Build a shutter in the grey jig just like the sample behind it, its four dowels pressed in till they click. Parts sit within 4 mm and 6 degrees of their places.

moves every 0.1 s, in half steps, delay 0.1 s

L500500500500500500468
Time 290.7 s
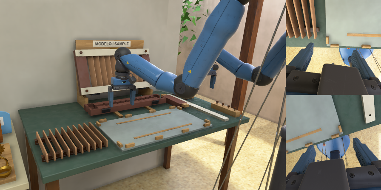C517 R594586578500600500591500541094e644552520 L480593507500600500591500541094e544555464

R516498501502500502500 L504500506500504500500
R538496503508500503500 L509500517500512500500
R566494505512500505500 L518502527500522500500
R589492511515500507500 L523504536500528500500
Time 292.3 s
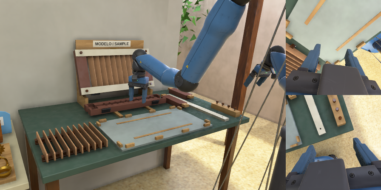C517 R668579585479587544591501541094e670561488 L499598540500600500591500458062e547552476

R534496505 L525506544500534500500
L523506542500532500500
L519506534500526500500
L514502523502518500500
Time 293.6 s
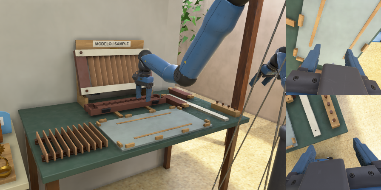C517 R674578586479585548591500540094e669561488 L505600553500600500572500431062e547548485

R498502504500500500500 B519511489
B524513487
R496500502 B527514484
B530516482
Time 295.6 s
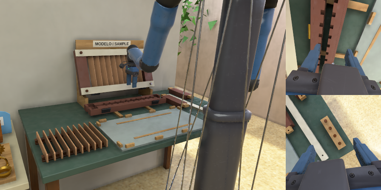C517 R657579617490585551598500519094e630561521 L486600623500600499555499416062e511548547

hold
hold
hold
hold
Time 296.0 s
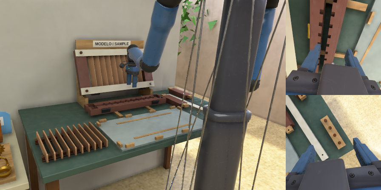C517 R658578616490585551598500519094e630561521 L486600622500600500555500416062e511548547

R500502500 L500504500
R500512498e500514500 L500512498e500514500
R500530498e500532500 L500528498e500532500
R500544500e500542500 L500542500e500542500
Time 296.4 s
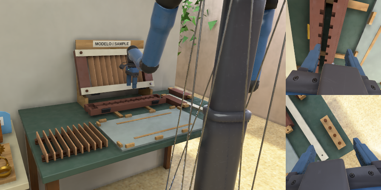C517 R658581616490585551598500519094e630562521 L486603622500600499555500416062e511549547

R500550502e498542498 L500550502e500542500
R500548502e498540498 L500548502e500540500
R500542500e500540498 L500542500e500540500
R500534498e500540500 L500536500e500540500
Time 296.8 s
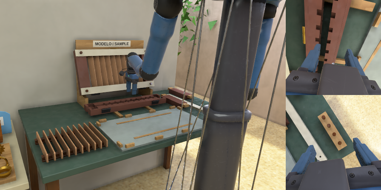C517 R658592617490585551598500519094e630571521 L486613622500600499555500416062e511559547

R500524498e504538504 L500524498e500538500
hold
hold
hold
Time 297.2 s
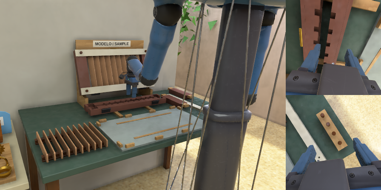C517 R658596616490585551598500519094e630578521 L486617622500600500555500416062e511566547

hold
hold
L500516498
L498534496
L496546496
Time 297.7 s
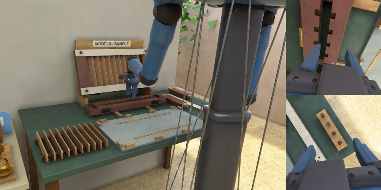C517 R658596616490585551598500519094e630578521 L486619622500600499555500416062e511566547

L498550496
L500546496
L500538498502500500460
L500528500502500500460
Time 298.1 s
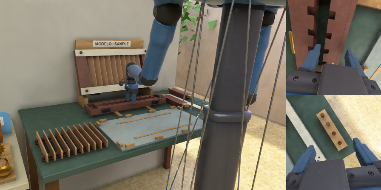C517 R658596616490585551598500519094e630578521 L485629621500600499555499416062e511566546

L500518500500500500460
L500508500500500500460
L500504500500500500490
L500504500500500500490
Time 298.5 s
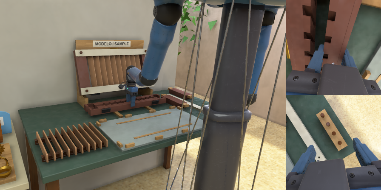C517 R658596616490585551598500519094e630578521 L485634621500600500555500416045e511566546

L500504500500500500490
hold
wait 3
L500484500
L502466496
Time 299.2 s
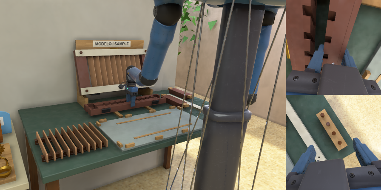C517 R658596616490585551598500519094e630578521 L485634621500600500555500416045e511566546

L516456477
L534458450
L548472427
L555488414
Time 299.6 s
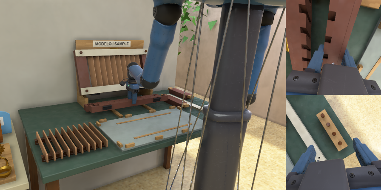C517 R657596617490585551598500519094e630578521 L489626616500600500555500416045e513570540

L559496410
L559498412
L557500414
L557500412
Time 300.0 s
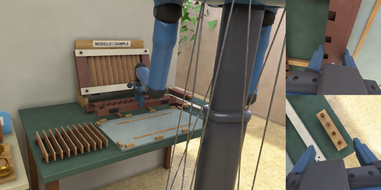C517 R658596616490585551598500519094e630578521 L502625597500600500555500416045e521576520

L559498410
L559498410
L559498412
L559498412
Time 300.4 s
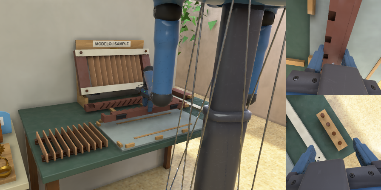C517 R658596616490585551598500519094e630578521 L515625577500600500555500416045e526578499

L559498412
L557500412
L557500412
L559498412
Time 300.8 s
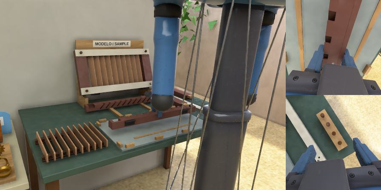C517 R658596616490585551598500519094e630578521 L527625557499600500555500417045e524574478

L557498416
L550500424
L539506443
L525510466
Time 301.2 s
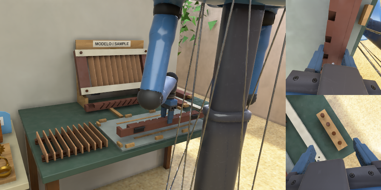C517 R658596616490585551598500519094e630578521 L540625539499600500555500417045e509568465

L511508485
hold
hold
hold
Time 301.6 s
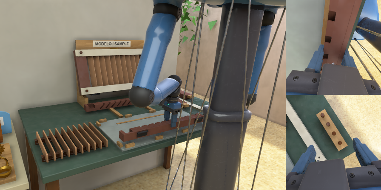C517 R658596616490585551598500519094e630578521 L543627534500600500555500416045e503566465

hold
hold
L502506500
L502514498
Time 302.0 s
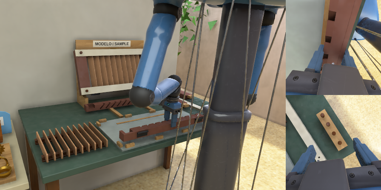C517 R658596616490585551598500519094e630578521 L543627534500600500555500416045e503566465

L502516498
L500516500
L500518500
L500520498
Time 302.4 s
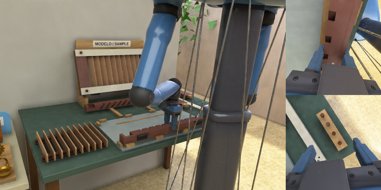C517 R658596616490585551598500519094e630578521 L543632534500600500555500416045e503567465

L500512498
L502508500
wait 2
L500504500
L500498500
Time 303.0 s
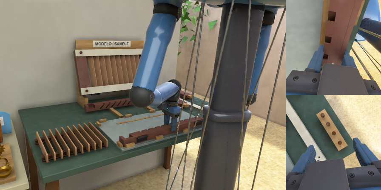C517 R658596616490585551598500519094e630578521 L543633534500600500555500416045e503567465

hold
L500496500500500502500
L500502498
L500508498498500502500
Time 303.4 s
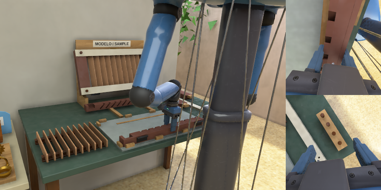C517 R658596616490585551598500519094e630578521 L543633534499600500555500416045e503567466

hold
hold
L502502500500500500517
hold
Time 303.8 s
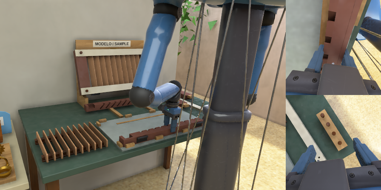C517 R658596616490585551598500519094e630578521 L543634534498600499555500416045e503567466

hold
hold
L500496500
L498484500
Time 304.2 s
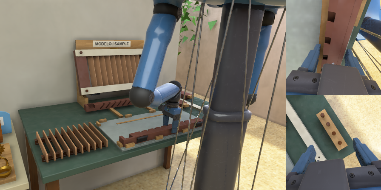C517 R658596616490585551598500519094e630578521 L543635534498600499555500416062e503567467

L498470498
L500458498
L496452506
L476464530
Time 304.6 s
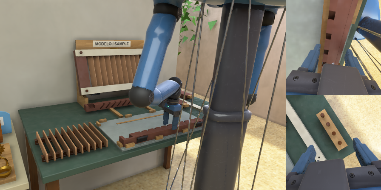C517 R658596616490585551598500519094e630578521 L543628534499600499555500416062e502567466

L455480559
L442490576
L435494583
L431498585
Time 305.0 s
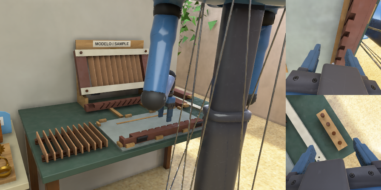C517 R658596616490585551598500519094e630578521 L534623545499600499555500416062e517570468

L429498585
L429498587502500500500
L431498585
L431498585
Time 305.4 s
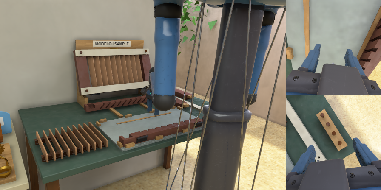C517 R658596616490585551598500519094e630578521 L519622564500600499555499416062e527576486

L431498587
L431498587
L431498585
L433496585
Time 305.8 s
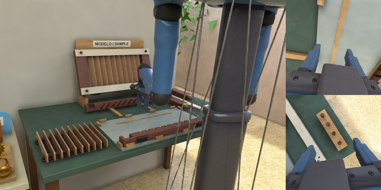C517 R658596616490585551598500519094e630578521 L503622583500600499555499416062e524578507

L433496585
L431496585502500500500
L431496585
L433496585
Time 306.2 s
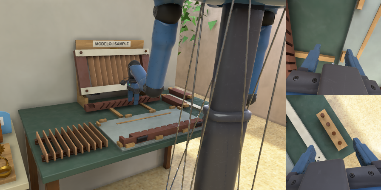C517 R658596616490585551598500519094e630578521 L488621602500600499555499416062e516574528

L433496583
L436498581
L440498576
L455496559502500500500
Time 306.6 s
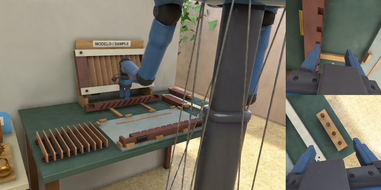C517 R658596616490585551598500519094e630578521 L473621620500600499555499416062e505564548

L469496540
L485498519
L498498506
hold
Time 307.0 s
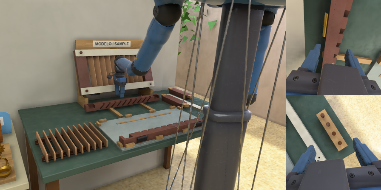C517 R658596616490585551598500519094e630578521 L466620630500600500555500416062e499556558

hold
L500512500
L500526502
L500532502
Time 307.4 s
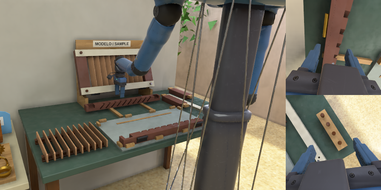C517 R658596616490585551598500519094e630578521 L466621630500600500555500416062e500556558

L500534500
L500536500
L500536500500500500460
L500528500500500500460
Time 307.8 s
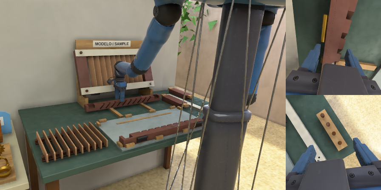C517 R658596616490585551598500519094e630578521 L466629630500600500555500416062e499554559

L500518500500500500460
L500510498
hold
L500498500500500500460
